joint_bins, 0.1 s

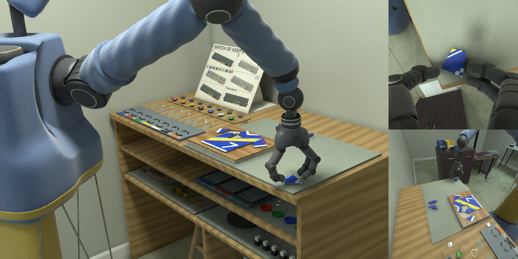R joints 33 125 -66 120 -52 12 145, 277 -804 892, 2 -2 -100, 65 -76 3, 51, tips 0 -38 160, 15 36 162, -15 36 162. Torso joints 630. Base. Camera -1140 -1144 1579, 85 40 -33, 41 -91 -7

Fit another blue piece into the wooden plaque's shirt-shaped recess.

128 128 128 128 128 128 128 85 128 128 128 128 128 128 128 128 128 128 128 128 128
